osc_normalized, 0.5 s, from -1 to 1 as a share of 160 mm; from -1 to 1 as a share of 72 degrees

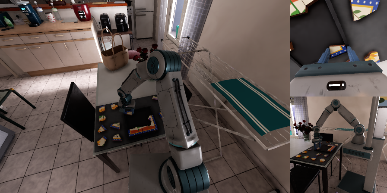R 482 255 797, 0 1 -100, 14 99 1, 56. Base. Camera 3 147 1490, 68 -3 -74, -4 -100 0

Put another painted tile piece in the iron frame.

[0.001, 0.000, -0.026, 0.000, 0.000, 0.000, -0.29, 0.000, 0.000, 0.000]
